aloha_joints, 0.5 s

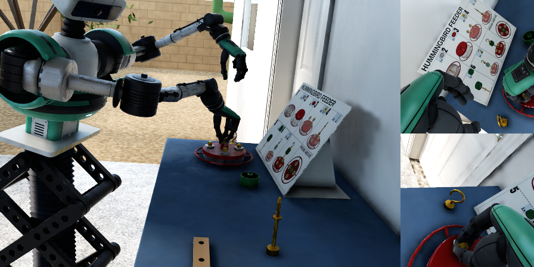R joints 90 -11 -91 68 61 -53 32, 475 282 61, 3 4 -100, 58 81 5, 6, tips 14 34 124, 23 54 125, 6 56 125, -10 43 56, -22 42 51. L joints 78 90 -44 109 98 -76 0, 463 382 264, 1 0 -100, -94 35 -1, 34, tips 15 -22 125, 23 -71 126, 6 -72 126, -10 -40 66, -21 -39 60. Torso joints 215. Base. Camera 729 -1071 463, -24 93 -27, 96 26 7
[1.366, 1.578, -0.774, 1.911, 1.717, -1.325, 0.008, 0.35, 0.015, -0.022, 0.125, 0.023, -0.071, 0.126, 0.006, -0.072, 0.126, -0.010, -0.040, 0.066, -0.021, -0.039, 0.060, 1.570, -0.195, -1.580, 1.191, 1.062, -0.917, 0.564, 0.06, 0.014, 0.034, 0.124, 0.023, 0.054, 0.125, 0.006, 0.056, 0.125, -0.010, 0.043, 0.056, -0.022, 0.042, 0.051, 0.215, 0.000, 0.000, 0.000]

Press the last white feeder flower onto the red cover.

[1.368, 1.578, -0.772, 1.911, 1.718, -1.328, 0.009, 0.35, 0.015, -0.023, 0.125, 0.023, -0.071, 0.126, 0.006, -0.072, 0.126, -0.010, -0.040, 0.066, -0.021, -0.039, 0.060, 1.618, -0.182, -1.570, 1.221, 1.101, -0.942, 0.573, 0.13, 0.014, 0.030, 0.124, 0.023, 0.058, 0.125, 0.006, 0.059, 0.125, -0.011, 0.044, 0.055, -0.021, 0.042, 0.050, 0.215, 0.000, 0.000, 0.000]
